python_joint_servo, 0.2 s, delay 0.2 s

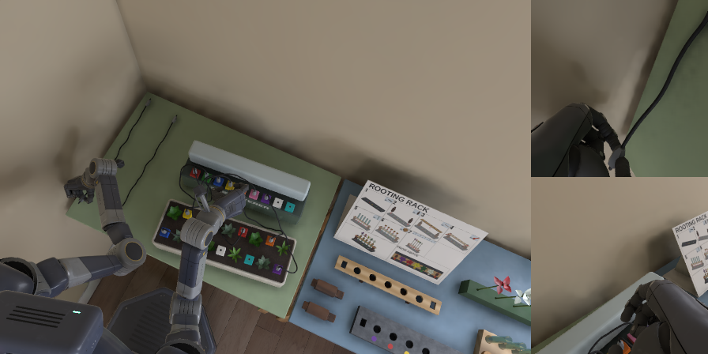R joints -33 32 14 109 -29 -86 72, 570 -88 310, 56 43 -71, 62 -79 0, 17, tips 17 24 106, 17 69 108, 6 43 74, -10 41 66, -21 39 60. L joints -27 45 78 73 -85 -84 30, 377 399 47, -59 -8 -81, -12 -97 19, 1, tips 20 -35 106, 18 -58 108, 6 -45 63, -10 -43 56, -22 -42 50. Torso joints 626. Base. Camera 200 -272 1477, 36 7 -93, 40 -91 8
right.servo_j([-0.578, 0.567, 0.250, 1.902, -0.506, -1.502, 1.255])
right.gripper.move(0.017)
right.move_thumb(0.017, 0.024, 0.106)
right.move_index(0.017, 0.069, 0.108)
right.move_middle(0.006, 0.043, 0.074)
right.move_ring(-0.010, 0.041, 0.066)
right.move_little(-0.021, 0.039, 0.060)
left.servo_j([-0.480, 0.782, 1.363, 1.273, -1.477, -1.458, 0.519])
left.gripper.move(0.001)
left.move_thumb(0.020, -0.035, 0.106)
left.move_index(0.018, -0.058, 0.108)
left.move_middle(0.006, -0.045, 0.063)
left.move_ring(-0.010, -0.043, 0.056)
left.move_little(-0.022, -0.042, 0.050)
torso.move(0.626)
base.move(0.000, 0.000, 0.000)

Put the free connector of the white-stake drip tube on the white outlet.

right.move_ring(-0.010, 0.041, 0.065)
right.move_little(-0.021, 0.039, 0.059)
left.servo_j([-0.515, 0.846, 1.421, 1.402, -1.242, -1.377, 0.397])
left.gripper.move(0.000)
left.move_thumb(0.020, -0.041, 0.102)
left.move_index(0.020, -0.051, 0.104)
left.move_middle(0.006, -0.044, 0.062)
left.move_ring(-0.011, -0.043, 0.055)
